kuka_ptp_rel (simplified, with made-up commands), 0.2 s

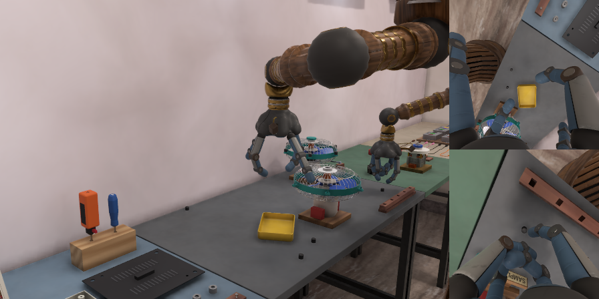R joints 91 74 -124 118 57 -70 -39, 428 -460 61, 0 -1 -100, 23 97 -1, 0, tips 0 20 147, 25 0 179, 0 -23 110, -25 0 179. L joints 95 87 -102 140 80 -84 -60, 397 421 298, -1 0 -100, 27 96 -1, 69, tips 0 45 172, 140 0 163, 0 -44 172, -140 0 163. Torso joints 479. Base. Camera -298 1415 653, 65 -72 -24, -74 -67 0

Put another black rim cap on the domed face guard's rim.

R: SET_thumb({thumb_x 0.0, thumb_y 0.0, thumb_z -1.0})
L: GRIP(179.7)
L: SET_thumb({thumb_x 0.0, thumb_y 40.5, thumb_z 1.8})
L: SET_index({index_x -18.1, index_y 0.0, index_z 9.0})
L: SET_middle({middle_x 0.0, middle_y -38.3, middle_z 0.9})
L: SET_ring({ring_x 18.0, ring_y 0.0, ring_z 8.8})
